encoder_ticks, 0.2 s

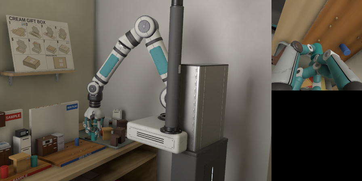R joints -24 18 127 -4 33 38, 447 168 89, 5 -2 -100, 98 -18 5, 24, tips 0 -19 146, -13 4 121, 12 17 148, -12 17 148, 20 7 93. Torso joints 636. Base. Camera -687 1110 534, 66 -74 -14, -74 -67 3
1770,2250,3490,2008,2427,2478,24,0,-19,146,-13,4,121,12,17,148,-12,17,148,20,7,93,636,0,0,2048

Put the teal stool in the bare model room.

1761,2282,3480,2010,2402,2490,9,0,-4,137,-15,5,119,1,7,140,0,6,140,20,7,94,636,0,0,2048
